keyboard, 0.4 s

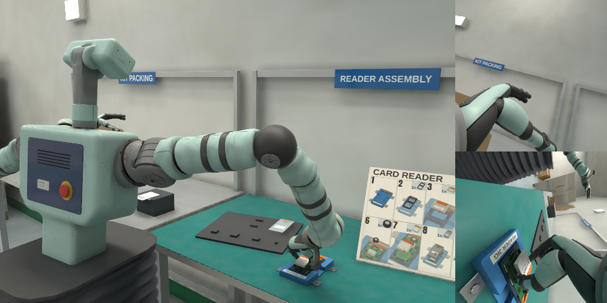R 213 523 1016, 31 84 45, -76 -6 65, 19, tips 12 17 104, 12 59 105, 5 38 53. L -429 192 1520, 97 23 11, 0 44 -90, 81, tips 13 10 103, 18 -89 104, 3 -89 105. Base. Camera 566, 0 20 98, 100 1 0

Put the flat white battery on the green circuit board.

R> f7 s2 k2 j1 x15
